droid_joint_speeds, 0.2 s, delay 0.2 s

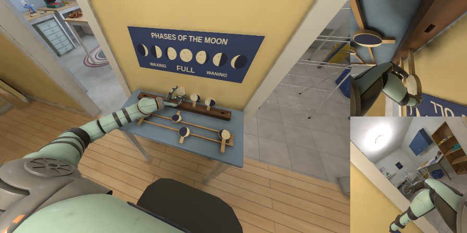R joints 9 130 27 134 -154 61 -6, 483 -224 1317, 80 59 -5, 59 -81 -3, 81, tips 13 -10 103, 18 89 104, 3 90 105. L joints 28 51 -34 100 -65 11 -30, 579 176 924, 86 -35 37, -1 72 69, 34, tips 13 -7 104, 13 -69 105, 5 -38 53. Torso joints 232. Base. Head 20 46. Camera 138 27 1347, 54 23 -81, 34 -94 -5

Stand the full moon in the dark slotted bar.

[0.00, 0.00, 0.00, 0.00, 0.00, 0.00, 0.00, 0.00, 0.000, 0.000, 0.000, 0.000, 0.000, 0.000, 0.000, 0.000, 0.000, -0.05, -0.09, 0.06, -0.06, -0.01, 0.08, -0.13, 0.77, 0.000, 0.000, 0.000, 0.000, 0.000, 0.000, 0.000, 0.000, 0.000, 0.000, 0.000, 0.000, 0.00, 0.00, 0.00]
